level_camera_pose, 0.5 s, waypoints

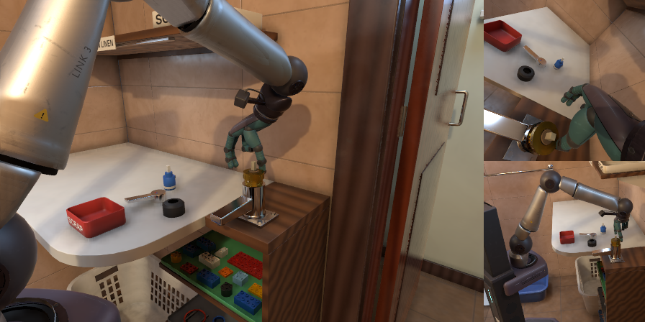R 2 215 666, 0 100 0, -69 0 72, 72, tips 3 -3 122, 24 84 126, 7 85 126, -10 40 66, -22 40 59. Base. Camera 327, 0 29 96, 100 1 0
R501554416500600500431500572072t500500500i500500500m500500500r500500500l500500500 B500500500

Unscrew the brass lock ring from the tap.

R501553406500600500431500573057t518514502l500500499 B500501501
